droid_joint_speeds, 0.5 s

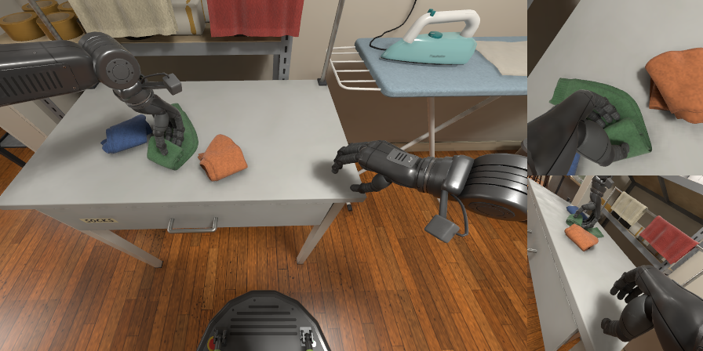R joints 125 84 -126 139 -117 23 -156, 409 -184 878, 28 27 -92, 65 65 39, 40, tips 15 19 125, 21 74 125, 4 75 125, -13 75 122, -27 77 109. L joints 122 46 -119 94 98 -66 32, 527 241 855, -39 9 -92, -89 21 40, 42, tips 15 -19 124, 21 -74 125, 4 -78 125, -13 -75 121, -27 -77 109. Torso joints 183. Base. Head 0 46. Camera 153 0 1254, 57 0 -82, 0 -100 0

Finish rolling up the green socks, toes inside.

[0.00, 0.00, 0.00, 0.00, 0.00, 0.00, 0.00, 0.58, 0.000, 0.000, 0.000, 0.000, 0.000, 0.000, 0.000, 0.000, 0.000, 0.000, 0.000, 0.000, 0.000, 0.000, 0.000, 0.11, 0.27, -0.02, 0.42, -0.50, 0.31, 0.35, 0.58, 0.000, 0.000, 0.000, 0.000, 0.000, 0.000, 0.000, 0.000, 0.000, 0.000, 0.000, 0.000, 0.000, 0.000, 0.000, 0.000, 0.000, 0.000, 0.000, 0.00, 0.00]
